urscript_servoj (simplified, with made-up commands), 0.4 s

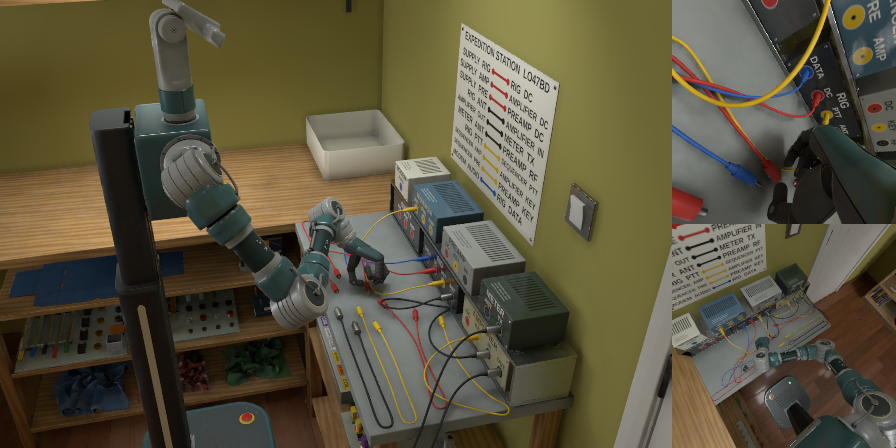R joints 35 23 -67 107 -1 -106 56, 466 -69 15, -8 -41 -91, 99 -9 -4, 11, tips 18 28 106, 18 65 108, 6 43 74, -10 40 66, -21 39 59. Torso joints 727. Base. Camera 72 -1411 1031, 19 84 -51, 97 -23 -1
servoj([0.6022, 0.4091, -1.1608, 1.8743, -0.0126, -1.8524, 0.9770])
rq_move(225)
set_thumb([0.018, 0.028, 0.106])
set_index([0.018, 0.065, 0.108])
set_middle([0.006, 0.043, 0.074])
set_ring([-0.010, 0.040, 0.066])
set_little([-0.021, 0.039, 0.059])
set_torso([0.727])
set_base([0.000, 0.000, 0.0000])

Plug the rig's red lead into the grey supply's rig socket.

servoj([0.6487, 0.3602, -1.2561, 1.8424, -0.0895, -1.9675, 0.9611])
set_thumb([0.018, 0.029, 0.107])
set_middle([0.006, 0.044, 0.073])
set_ring([-0.010, 0.040, 0.065])
set_base([0.000, 0.000, 0.0004])
